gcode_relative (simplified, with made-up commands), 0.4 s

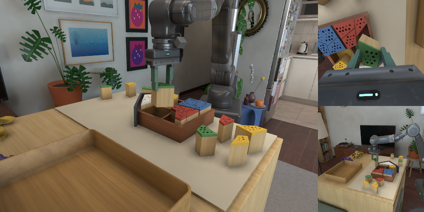R 618 -156 188, 0 1 -100, 88 -48 0, 50. Base. Camera 1226 74 354, -87 -34 -35, -37 93 2

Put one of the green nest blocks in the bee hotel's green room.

G91 G1 X-40.7 Y-47.0 Z-15.0 A0.1 B-0.2 C21.5 S39.6
